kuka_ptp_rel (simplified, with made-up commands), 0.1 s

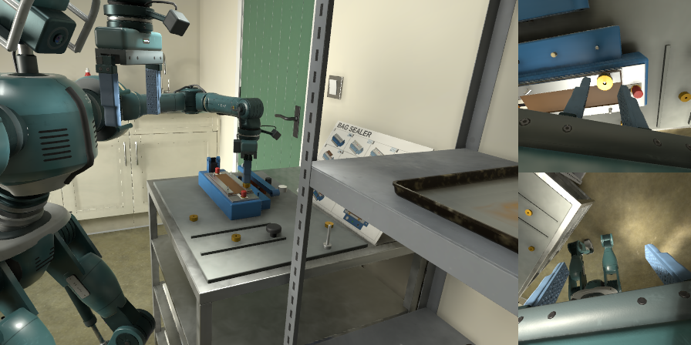R joints 152 35 -120 97 -42 97 -129, 379 -173 383, 0 0 -100, 0 -100 0, 110. L joints 91 64 -88 102 -89 93 53, 450 331 120, -1 0 -100, 26 -96 0, 40. Torso joints 356. Base. Camera 681 -690 481, -18 93 -31, 98 20 5

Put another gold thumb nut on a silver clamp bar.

L: PTP_REL {A1 0.33, A2 0.12, A3 0.31, A4 1.13, A5 0.32, A6 0.52, A7 2.56}
